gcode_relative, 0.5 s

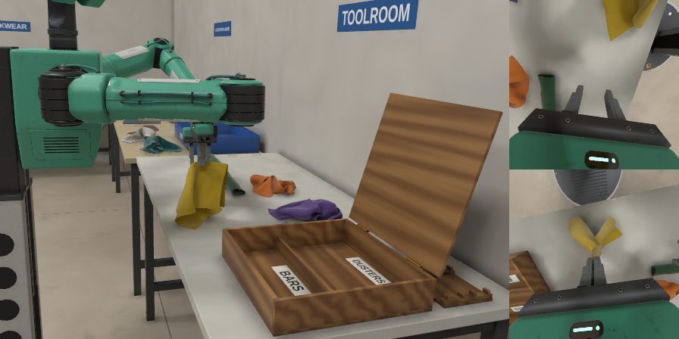R 428 -14 1037, 0 0 -100, -3 100 0, 2. L 460 195 985, 0 -1 -100, -100 3 0, 42. Base. Camera 175 -1433 1378, 28 93 -24, 96 -28 4

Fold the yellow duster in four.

T1 G91 G1 X-0.2 Y0.3 Z0.2 A0.0 B0.0 C0.0 S0.0
